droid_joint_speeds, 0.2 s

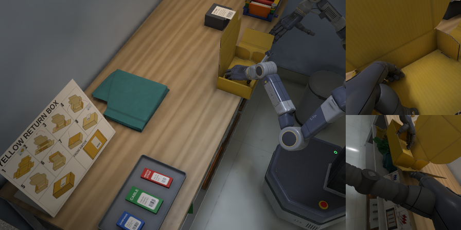R joints 78 35 -55 103 70 -98 -53, 408 -294 854, 5 6 -100, 57 82 7, 96, tips 122 1 31, 25 136 104, 3 152 103, -17 137 105, -33 114 95. L joints 35 40 -72 96 27 -65 45, 530 36 819, 1 -31 -95, -99 10 -4, 74, tips 18 -5 125, 21 -94 126, 4 -95 125, -12 -98 121, -28 -95 107. Torso joints 520. Base. Camera 312 1185 2008, 27 -54 -79, -90 -44 -1

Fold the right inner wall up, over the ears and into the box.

[-0.41, 0.27, 0.06, 0.21, 0.24, -0.01, 0.47, 0.00, 0.000, 0.000, 0.000, 0.000, 0.000, 0.000, 0.014, -0.006, 0.013, 0.000, 0.000, 0.000, 0.000, 0.000, 0.000, 0.00, 0.00, 0.00, 0.00, 0.00, 0.00, 0.00, 0.17, 0.000, 0.000, 0.000, 0.000, 0.000, 0.000, 0.000, 0.000, 0.000, 0.000, 0.000, 0.000, 0.000, 0.000, 0.000, 0.002, 0.000, 0.000, 0.00]
